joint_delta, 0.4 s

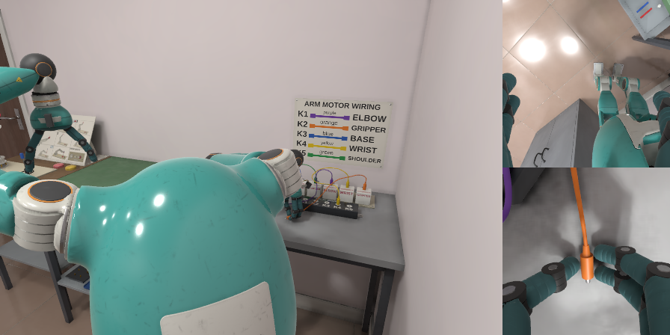R joints 94 3 112 110 -75 -88 83, 353 -481 838, 0 1 -100, -100 -1 0, 13, tips 0 -15 143, 12 15 145, -12 15 145. L joints 115 82 -61 112 -58 109 -27, 366 244 1179, 0 0 -100, 0 -100 0, 126, tips 0 75 145, 12 -74 147, -12 -74 147. Torso joints 461. Base. Camera -541 104 1453, 85 -39 -36, -42 -91 -1

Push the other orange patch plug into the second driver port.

R495498504498506504501503t500499502i500499502m500498502 L500499500499500500500500 B500500500
